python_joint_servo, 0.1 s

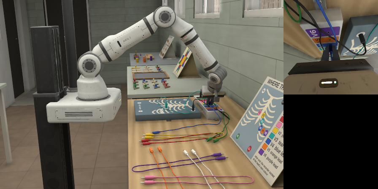R joints -5 54 89 53 52 -132, 639 188 868, -7 63 -78, -99 -12 -1, 11. Torso joints 542. Base. Camera 410 -1461 1312, -8 97 -23, 100 7 -3
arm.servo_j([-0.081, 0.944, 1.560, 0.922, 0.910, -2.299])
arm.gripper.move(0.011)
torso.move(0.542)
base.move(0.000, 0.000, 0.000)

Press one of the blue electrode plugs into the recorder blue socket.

arm.servo_j([-0.084, 0.940, 1.564, 0.910, 0.902, -2.289])
arm.gripper.move(0.000)
